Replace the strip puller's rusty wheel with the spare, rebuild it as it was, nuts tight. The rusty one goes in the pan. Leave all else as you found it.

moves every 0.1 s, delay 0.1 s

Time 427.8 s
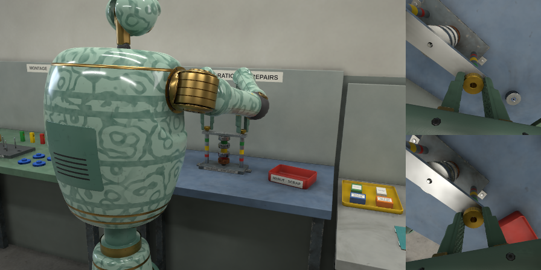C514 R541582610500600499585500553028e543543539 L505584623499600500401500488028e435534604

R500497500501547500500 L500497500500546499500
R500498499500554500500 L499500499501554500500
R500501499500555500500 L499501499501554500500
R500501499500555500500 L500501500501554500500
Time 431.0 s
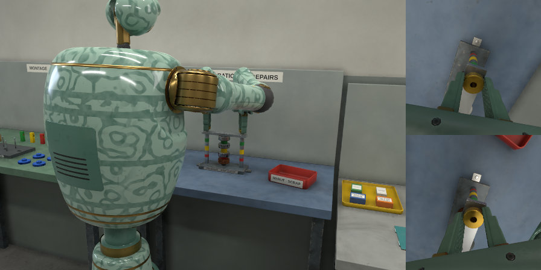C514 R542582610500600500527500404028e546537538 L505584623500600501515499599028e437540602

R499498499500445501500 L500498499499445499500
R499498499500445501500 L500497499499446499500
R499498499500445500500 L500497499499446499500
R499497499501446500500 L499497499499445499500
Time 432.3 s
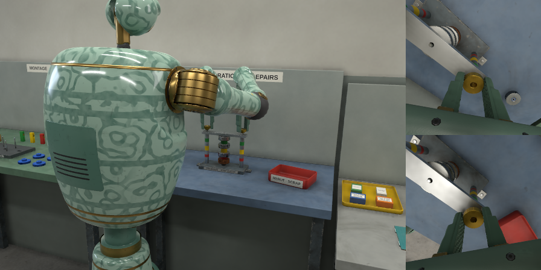C514 R542581610500600500585500553028e543543539 L505583623500600500401500487028e435533604

R498491494 L496489495
R496488488 L492486490
R494498478e519503482 L485496480
R492512469 L478511472
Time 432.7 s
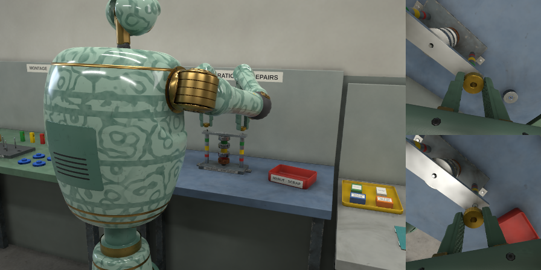C514 R541579608500600500585500552028e545542537 L504580622500600500401500487028e433532606

R490523462 L475524468
R489529459 L474532466
R489531458 L475537468
R489531459 L477540471
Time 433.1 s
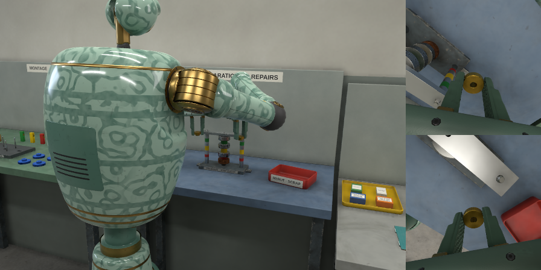C514 R537587592501600501585499552028e555550524 L493589608501600501401501488028e421538611

R489531459 L481545475e484532496
R489532459 L485547480e488535492
R489534461 L489548485
R490536464 L492546491
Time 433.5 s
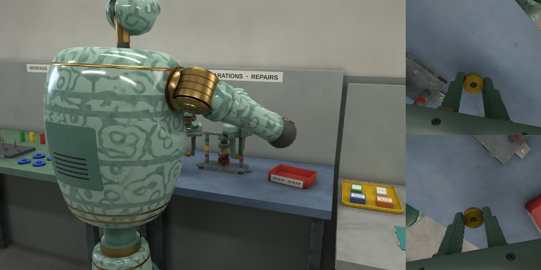C514 R532601575500600500585500552028e559560508 L485608597500600500401500488028e414551610

R493538472 L496535496
R495538481 L499523498
R497530490 L500513499
R499520496e492513493 L500506500
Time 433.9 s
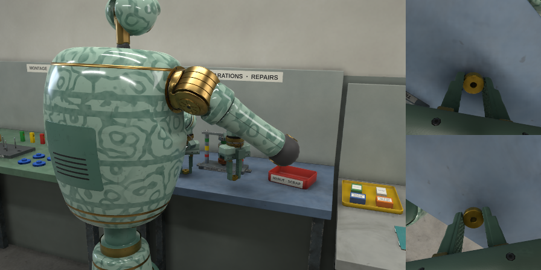C514 R529618562500600500585500552028e558569496 L483624594500600500401500488028e412561606

R499511499
R500505499
R501501500
hold
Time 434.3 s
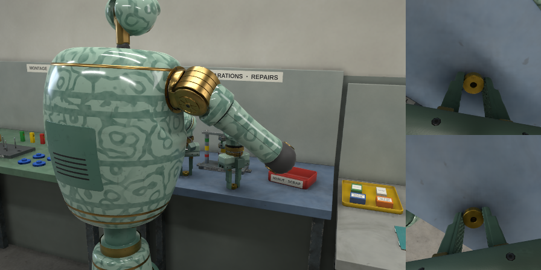C514 R529624561500600500585500552028e555573493 L483625594500600500401500488028e412562605

hold
R500500500500501499518 L499501500500500500518
R500499500
R500497500500500500500
R500495500 L500498500
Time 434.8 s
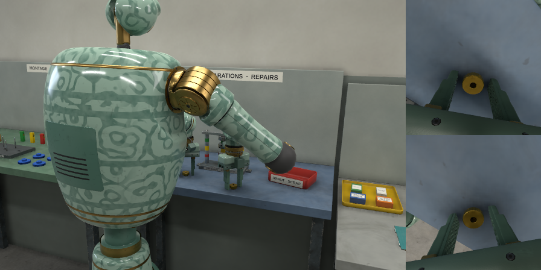C514 R529624561500600500586500552046e555573494 L483626594500600500401500488046e412562605

R500490500 L500492499
R500485501500502500500 L500486499
R499480508500511500500 L500481500
R498475517500522500510 L500478500
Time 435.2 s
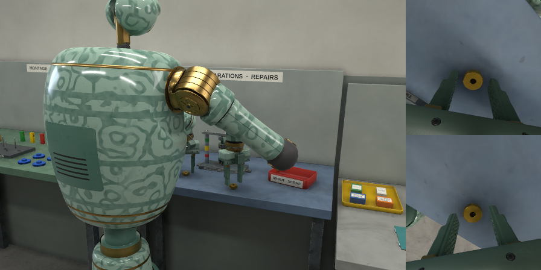C514 R529619562500600500587500549046e557571494 L483622594500600500401500488046e412560606

R496470528500535500500 L499481500
R496466536500545500500 L499486500
R495465539500550500500 L499493500
R495464539500551500500
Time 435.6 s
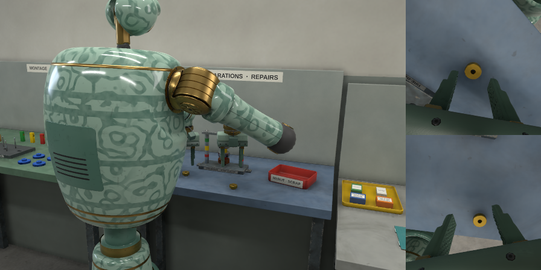C514 R528605575500600500600500494056e558562508 L483614594501600500401501488046e412555609

R496464539500551500500
R496464539500551500500e489468536
R495464540501551500500
R495464540501551500500
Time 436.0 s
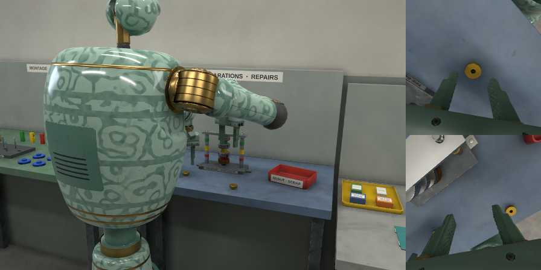C514 R526589593500600499566499425056e555548525 L483614594500600500401500488046e412555609

R496464539500551500500
R496466538500550500500
R496475534501545499500
R497486527501536499500
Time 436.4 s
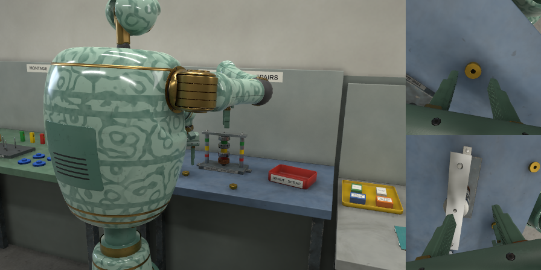C514 R524576608499600499504499400056e545531540 L483615594500600500401500488046e412555609

R498500517501523500500
R499510509500512500500
R500510503500505500500
hold
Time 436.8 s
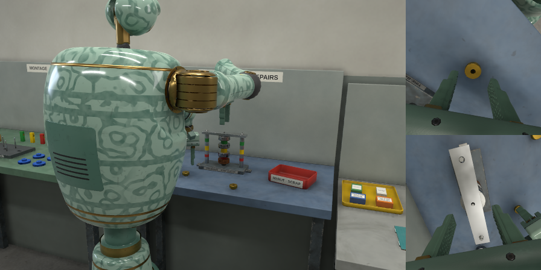C514 R523575617500600499465499406056e537527546 L483615594500600500401500488046e412555609

L500499499
hold
hold
hold
R500510499
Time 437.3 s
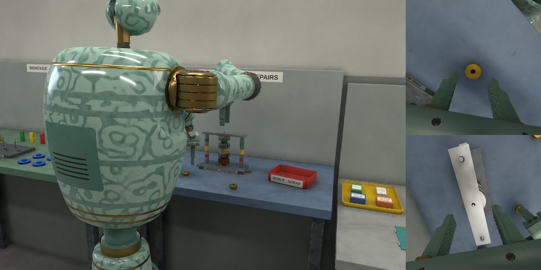C514 R523575617500600500464500407056e537528546 L483614594500600500401500488046e412555609

R501520498
R501524498500499500500
R500523499
R500516500
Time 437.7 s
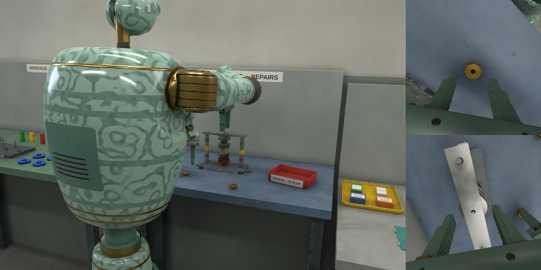C514 R524582616500600500465499406056e537532545 L483614594500600500401500488046e412555609

R499507500
R499503499
hold
hold
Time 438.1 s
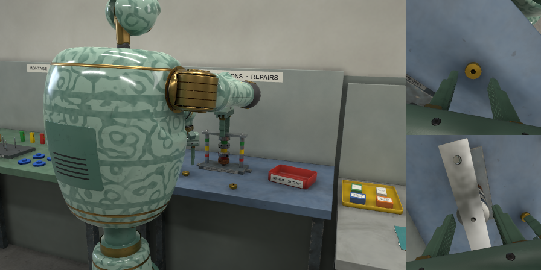C514 R523587617500600500465499406056e537535545 L483614594500600500401500488046e412555609

R500499500501500499467
hold
R500499499500500500500
hold
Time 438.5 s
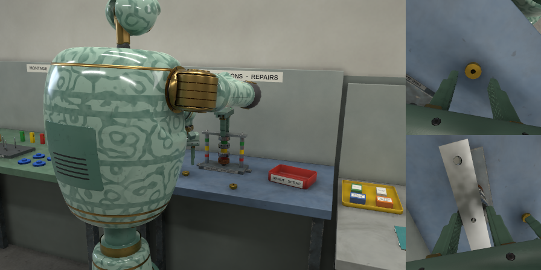C514 R524587617501600500465501406031e537535545 L483614594500600500401500488046e412555609

hold
hold
R500489500 L496499508500509500526
R500479499 L492499518500520500500
R503479492500502500500 L488500527501531500500
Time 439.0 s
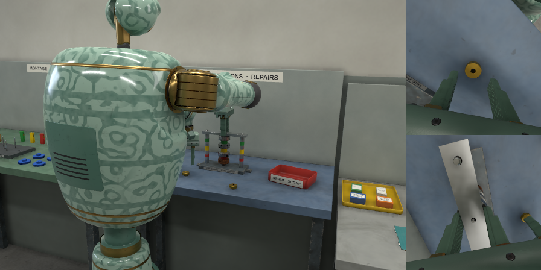C514 R524586617500600500465500406032e537534545 L482614595500600500400500493054e411555609

R509485484500505500500 L484500535501540500500e481504502
R517493473500508500500 L482499540501545500500e480504502
R522500464500511501500 L481499542501548500500e482502502
R524507458499512501500 L481499542501549500500e485501502
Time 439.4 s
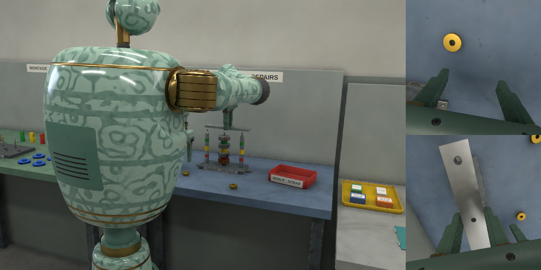C514 R527579612501600501461501408032e546531539 L477614608501600500408501540072e403556610

R525511457499512500500 L481499542501548500500e488501501
R525515457499513500500 L481500543501549500500
R524518459499513500500 L481499542502549500500
R523523461499511500500 L482499540502546500500
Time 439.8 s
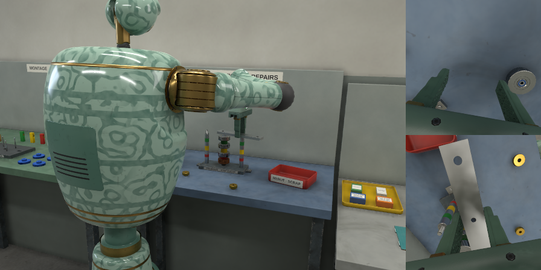C514 R539584592501600501442501418032e561533522 L467614629501600499468501595072e397557611

R521527463499510501500 L484499536501541500500
R519532467500510500500 L488499527501532500500
R517537471500509500500 L493499518502522500500
R513541477499507500500 L497499509501511500500
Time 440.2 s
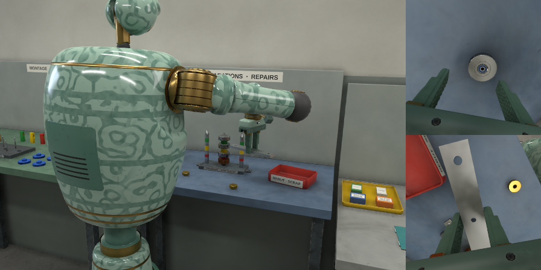C514 R547594578500600500431500427032e568539506 L461614644500600499523501597072e396556611

R510544483500505500500
R507543489500503500500
R504538493
R501528496
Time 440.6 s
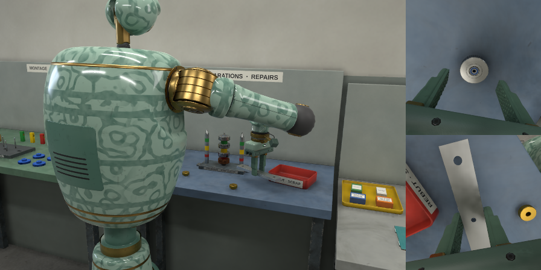C514 R553616569500600500424500435032e568548499 L460614647500600499537500593072e397555611

R500518498
R500509500
R499504500 L499500499
hold
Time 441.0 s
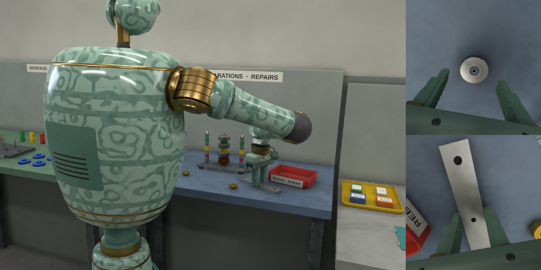C514 R554625568500600500424500435032e566552498 L460614647500600500537500593072e397555611

R499502500500501500500
hold
hold
hold
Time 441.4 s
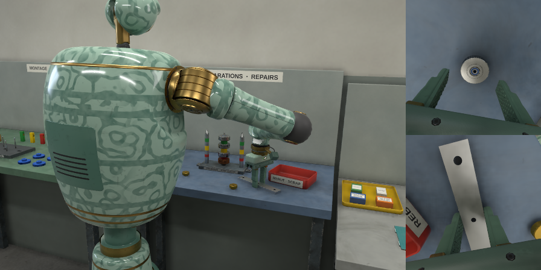C514 R554625568500600500424500435032e566552498 L459614647500600500537500593072e397556611

hold
hold
L501500501
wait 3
R499501500500500500524 L499509501
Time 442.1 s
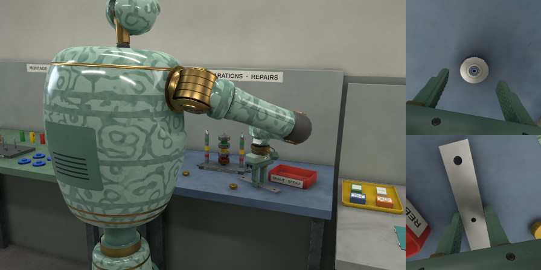C514 R554625568500600500424500435032e566552499 L460615647500600500537500593072e397556611

L499519502501500501500
L500524501
R500499500 L501523500
R500494500 L500515500
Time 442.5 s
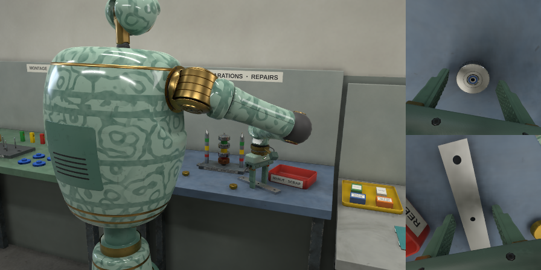C514 R553625568500600500424500435056e566552499 L460623648499600500537500593072e399558610

R500487499 L499507500500500499468
R500481499 L500502499
R500478500
R500481500
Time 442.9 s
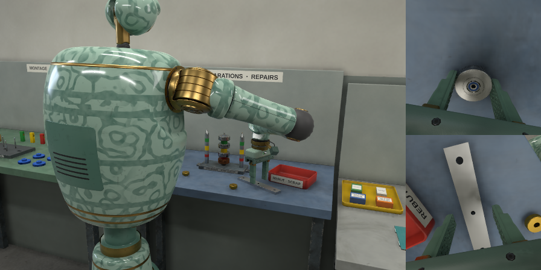C514 R554620568500600500424500435056e568550498 L459626648500600500537500593049e399560609

R500486500
R499493500
hold
hold
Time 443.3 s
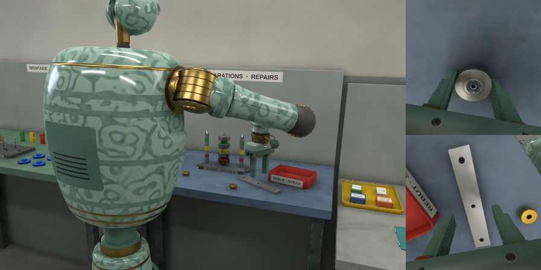C514 R553614568500600500424500435056e569547498 L460626648500600500537500593049e399560609

R500499499
hold
L500497500
L501495499
L505492492
L512490483
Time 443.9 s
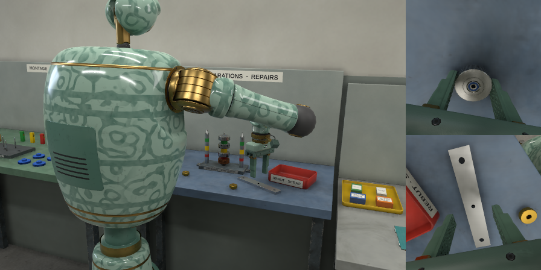C514 R554614568500600500424500435056e569547498 L460625647500600500537500593049e399560609

L521490474
L527492467
L526498467
L521503473
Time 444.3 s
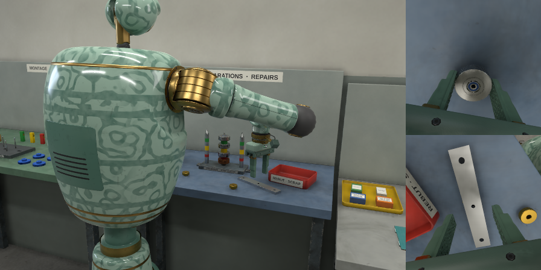C514 R554614568500600500424500435056e569547498 L470622635500600501537499593049e402560608

L512508483
L505510493
L501508498
L500504499
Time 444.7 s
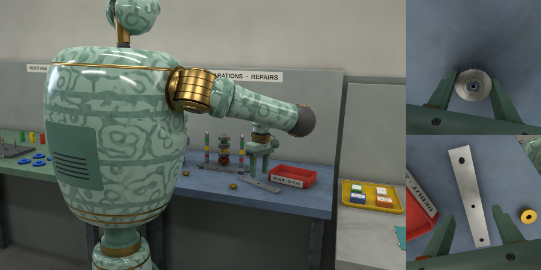C514 R554614568500600500424500435056e569547498 L475626629500600500537500593049e406563606

L500501499
hold
hold
L500501499500500500523
L500499499
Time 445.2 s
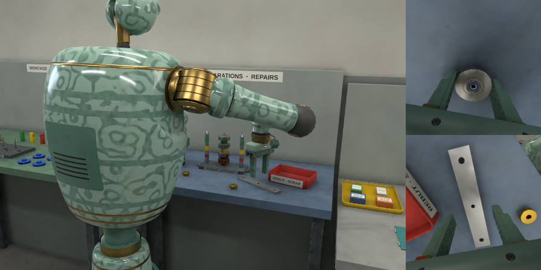C514 R554614568500600500424500435056e569547498 L475626629500600500537500593049e406563606

L500498500
L499496500
L499491500
L500486499500501501500
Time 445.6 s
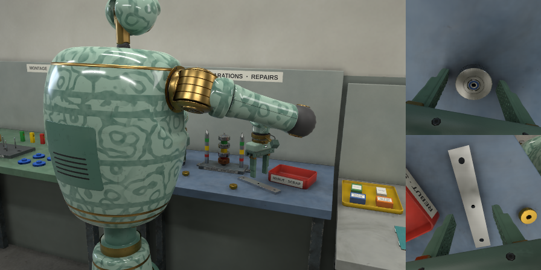C514 R554614568500600500424500435056e569547498 L475625629500600500537500593072e406563606

L503484494502506503500
L507485488503513506500
L512487481505520510500
L515487477508525512500
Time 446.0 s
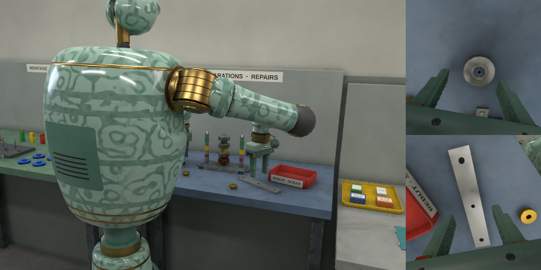C514 R554614568500600500424500435056e569547498 L477618626494600504550500587072e409560607

L516487475510527512500
L517488476511528511500
L518488477512528509500
L519487476512528508500
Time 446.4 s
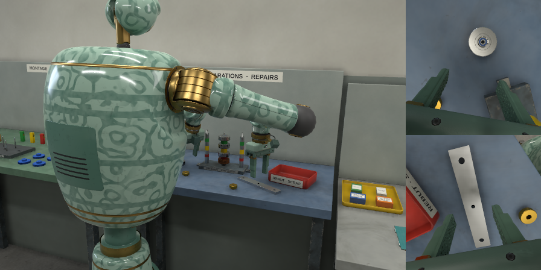C514 R554614568500600500424500435056e569547498 L485613615483595525581499558072e420557605

L519487477513528507500
L520487477514528505500
L522487477515528503500
L524486479515528502500
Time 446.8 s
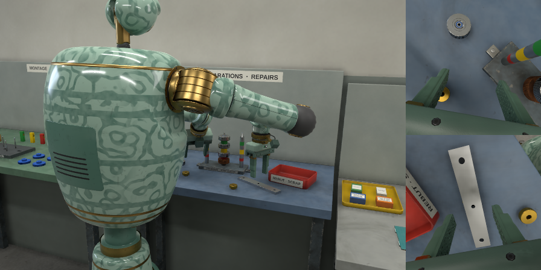C514 R554614568500600500424500435056e569547498 L494607605491586550598500518072e429555601

L526486483515528500500
L530486489515528499500
L533487499513525498500
L534489510511522496500
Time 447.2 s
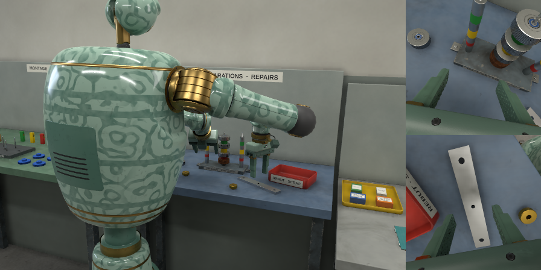C514 R554614568500600500424500435056e569547498 L506601599516573567597501476072e434554598

L532492523508516496500
L528494531505510497500
L520496528502506498500
L512498520
